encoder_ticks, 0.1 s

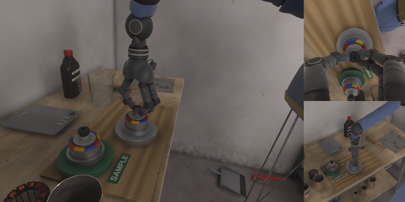R joints 108 13 -113 108 -67 11 30, 668 65 106, -1 0 -100, -90 44 1, 19, tips 0 -23 158, 15 19 160, -15 18 160. Torso joints 762. Camera 494 572 399, 21 -88 -43, -96 -27 7
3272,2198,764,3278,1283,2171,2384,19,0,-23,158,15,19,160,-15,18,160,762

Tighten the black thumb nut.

3249,2208,794,3276,1253,2157,2658,4,0,-17,155,15,13,158,-15,12,157,762
